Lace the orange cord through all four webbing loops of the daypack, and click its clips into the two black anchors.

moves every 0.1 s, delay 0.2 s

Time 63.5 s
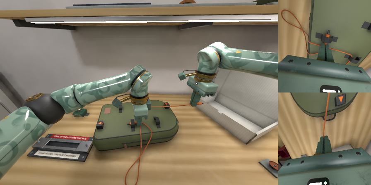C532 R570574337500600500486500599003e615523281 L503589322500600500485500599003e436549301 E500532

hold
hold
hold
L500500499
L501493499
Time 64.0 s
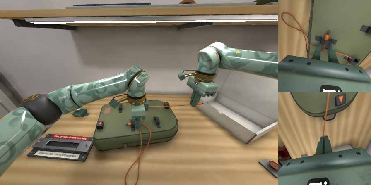C532 R570574337500600500486500599003e615523281 L502589322501600500485500599021e435549301 E500532

L502485500
L501478500
L499478499500500500503
L495483498
L493489499
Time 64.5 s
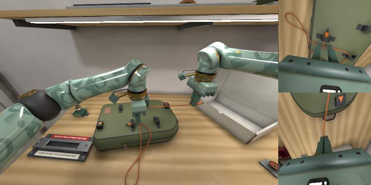C532 R570574337500600500486500599003e615523281 L502581322500600500485500599025e436544301 E500532

L494495499
L498498499
hold
hold
hold
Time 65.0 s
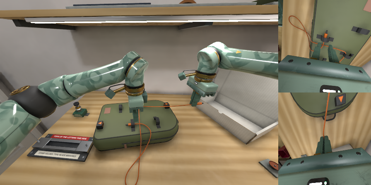C532 R570574337500600500486500599003e615523281 L500579321500600500485500599025e434542300 E500532

hold
L491499497
L482499496
L477502496
L480505496
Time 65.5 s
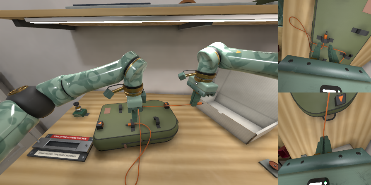C532 R570574337500600500486500599003e615523281 L497579321500600500485500599025e431542300 E500532

L488512497
L495518498
L499520499
L500518500
L502513500
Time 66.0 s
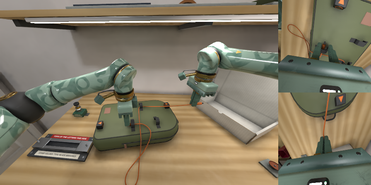C532 R570574337500600500486500599003e615523281 L491586320500600500485500599025e425547298 E500532

L503508499
L503503499
hold
L500500500
L500500500500500500476
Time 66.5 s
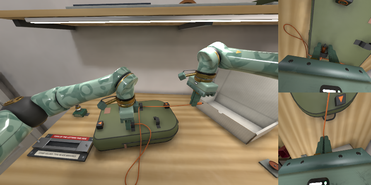C532 R570574337500600500486500599003e615523281 L492590320500600500485500599025e426550299 E500532

hold
hold
hold
L499500499
L495499498
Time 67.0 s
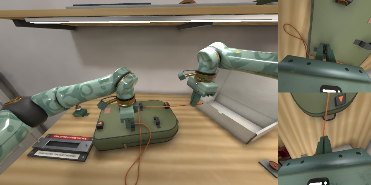C532 R570574337500600500486500599003e615523281 L492590320500600500485500599011e426550299 E500532

L489498498
L481497497e484502495
L477498496
L479500497
L485501498
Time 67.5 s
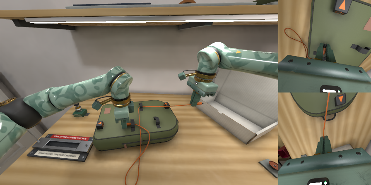C532 R570574337500600500486500599003e615523281 L485589319500600500485500599011e419551296 E500532

L492500498
L497499499500500501510
L499499499500500501508
L501500500
L506500500
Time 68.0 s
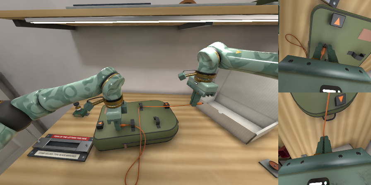C532 R570574337500600500486500599003e615523281 L481589318500600500485500599020e416550295 E500532

L512499501
L519498502
L522499502
L518501502
L512501501
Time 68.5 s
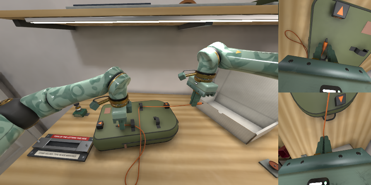C532 R570574337500600500486500599003e615523281 L488589319499600500485500599019e422550298 E500532

L506500500500500499500
hold
hold
L500500499
L500500499500500500481
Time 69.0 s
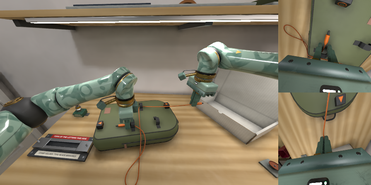C532 R570574337500600500486500599003e615523281 L492590320500600500485500599019e425550298 E500532

hold
hold
hold
R496500499 L497498499
R490501499 L490495498
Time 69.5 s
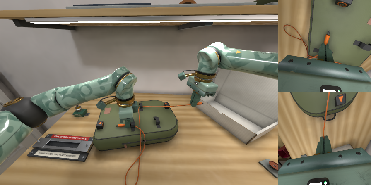C532 R570574337500600500486500599003e615523281 L492590320500600500485500599002e425550298 E500532

R478501500 L480491499
R463502501 L471487501
R452503501 L465485506
R447504501 L461484511
R446505501 L460485515
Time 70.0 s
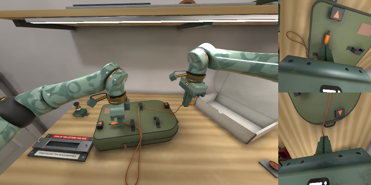C532 R556575338501600500486500599003e607523287 L481585320500600500485500599002e416547295 E500532

R445505501 L459485517
R445505501 L457487517
R445504501 L457488516
R446505497 L456490515
R448505491 L456492514
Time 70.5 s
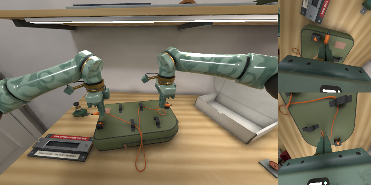C532 R528578338501600499486501599003e586524297 L459578328500600500485501599002e402541288 E500532

R458507479 L455493513
R475508466 L456494512
R490507463 L463494511
R498504471 L473495508
R501502483 L484497505
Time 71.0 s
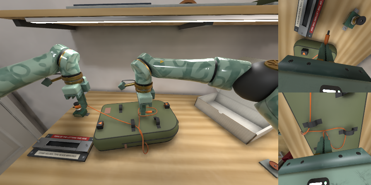C532 R510581327500600501486499599003e576525299 L436575335501600499485501599002e394537280 E500532

L493499502
R501500498
hold
hold
hold
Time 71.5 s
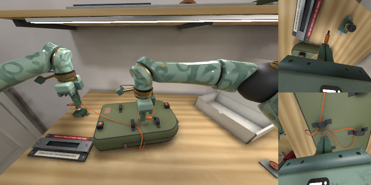C532 R510582322500600500486500599003e578526299 L432574336500600500485500599002e392537279 E500532

hold
hold
L500499499
hold
hold
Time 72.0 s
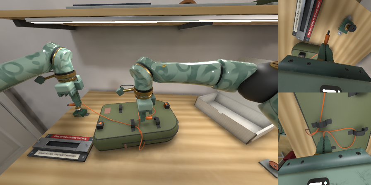C532 R510582322500600500486500599003e578526299 L432574336500600500485500599002e392537279 E500532

hold
hold
hold
hold
hold
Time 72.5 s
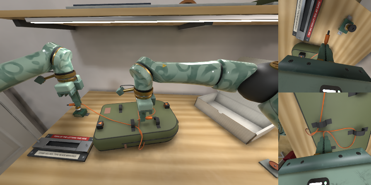C532 R510582322500600500486500599003e578526299 L432574336500600500485500599002e392537279 E500532

R500506499
R501512500
R503514500
R505510500
R510505500
R515502501
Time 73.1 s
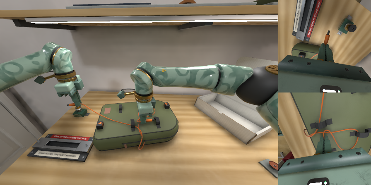C532 R511587322500600500486500599003e579529299 L432574336500600500485500599002e392537279 E500532

R519500502
R520500502
R517500502
R513501501
R508501501
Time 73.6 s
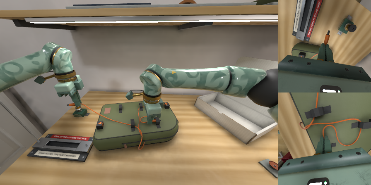C532 R520588324500600500486500599003e587529298 L432574336500600500485500599002e392537279 E500532

R504501500500500500519
R501501500
hold
hold
R500498499
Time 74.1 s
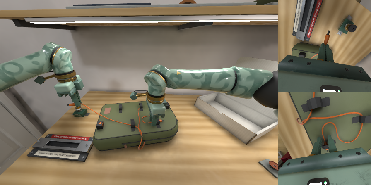C532 R522589324500600500486500599022e588529298 L432574336500600500485500599002e392537279 E500532

R499491499
R498483499
R499478499
R502478499500500500503
R510483501
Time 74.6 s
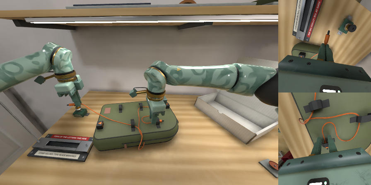C532 R521583324500600500486500599022e588526297 L432574336500600500485500599002e392537279 E500532

R517489502
R521495502
R520499502
R513501501
R505500500
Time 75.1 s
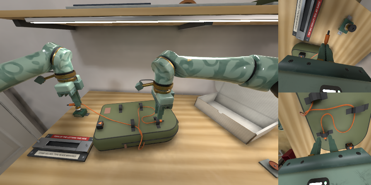C532 R529578325500600500486500599025e594523294 L432574336500600500485500599002e392537279 E500532

hold
hold
hold
R504503499
R508507499
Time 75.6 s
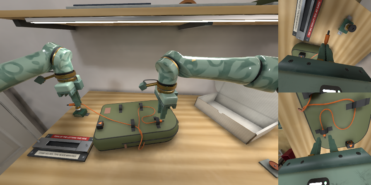C532 R530579325500600500486500599025e595523294 L432574336500600500485500599002e392537279 E500532

R507512500
R503516500
R500518499
R499517499
R498512499
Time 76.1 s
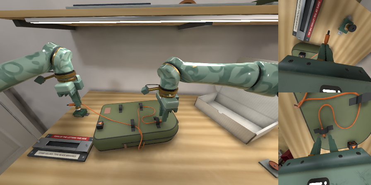C532 R533585325500600500486500599025e597527294 L432574336500600500485500599002e392537279 E500532

R497508499
hold
hold
hold
R500500499500500500476
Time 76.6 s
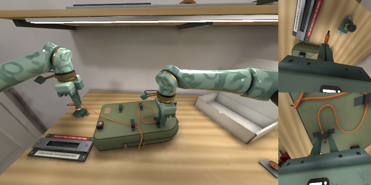C532 R532589325500600500486500599025e597529295 L432574336500600500485500599002e392537279 E500532

hold
hold
hold
R503499500
R508498501
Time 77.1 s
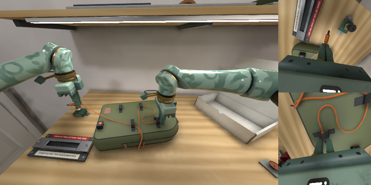C532 R532589325500600500486500599011e597529295 L432574336500600500485500599002e392537279 E500532

R511498501
R511499501
R509500500
hold
R501499500500500500510
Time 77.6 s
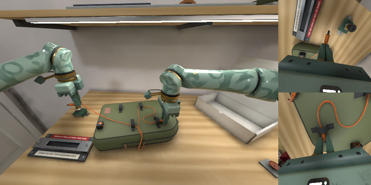C532 R536589326500600500486500599011e600529293 L432574336500600500485500599002e392537279 E500532

R500499500500500500508
hold
hold
R497499499
R493499498
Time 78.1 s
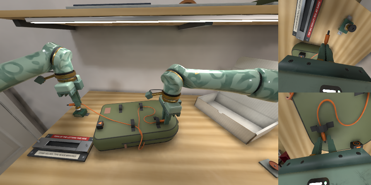C532 R537589326500600500486500599019e600529293 L432574336500600500485500599002e392537279 E500532

R490500498
R490501498
R493501499
R497500499
hold
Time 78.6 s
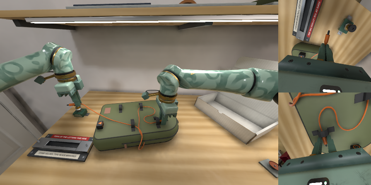C532 R533589325500600500486500599019e597529294 L432574336500600500485500599002e392537279 E500532

hold
R500500499500500500481
hold
hold
hold
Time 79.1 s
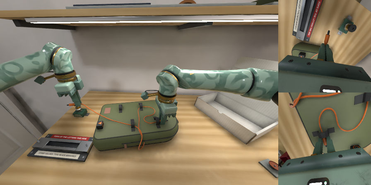C532 R532589325500600500486500599011e597529294 L432574336500600500485500599002e392537279 E500532

R501499500 L501500499
R505495501 L507500499
R512489501 L517501499
R523483503 L532502498
R530481504 L545503497
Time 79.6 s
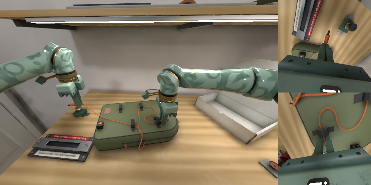C532 R535587326500600500486500599011e599528293 L435574336500600500485500599002e394537280 E500532

R527484504 L553503497
R520489503 L556504497
R510494502 L556505497
L557504497
L557504497
